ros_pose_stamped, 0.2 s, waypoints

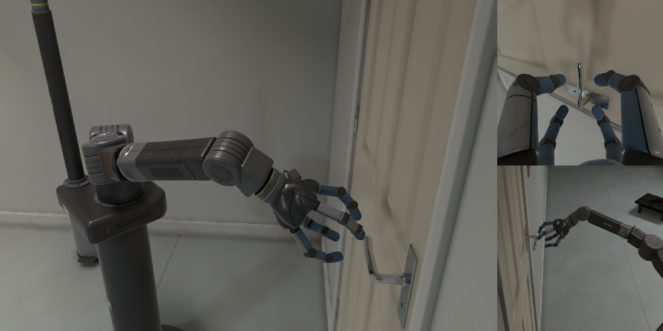R 138 -781 1055, 58 -58 -57, -22 -78 58, 65, tips 0 -41 146, 41 0 147, 0 41 147, -41 0 147. Camera -392 -1173 1503, 56 71 -43, 78 -63 -1
pose: {position: {x: 0.1376, y: -0.7806, z: 1.0547}, orientation: {x: 0.886, y: -0.003, z: 0.327, w: 0.329}}
gripper: {position: 0.0654}
thumb: {thumb_x: 0.0000, thumb_y: -0.0408, thumb_z: 0.1463}
index: {index_x: 0.0406, index_y: 0.0000, index_z: 0.1466}
middle: {middle_x: 0.0000, middle_y: 0.0406, middle_z: 0.1466}
ring: {ring_x: -0.0406, ring_y: 0.0000, ring_z: 0.1466}

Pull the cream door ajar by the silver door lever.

pose: {position: {x: 0.1404, y: -0.7844, z: 1.0513}, orientation: {x: 0.886, y: -0.004, z: 0.326, w: 0.331}}
gripper: {position: 0.0656}
thumb: {thumb_x: 0.0000, thumb_y: -0.0403, thumb_z: 0.1460}
index: {index_x: 0.0410, index_y: 0.0000, index_z: 0.1466}
middle: {middle_x: 0.0000, middle_y: 0.0410, middle_z: 0.1466}
ring: {ring_x: -0.0410, ring_y: 0.0000, ring_z: 0.1466}
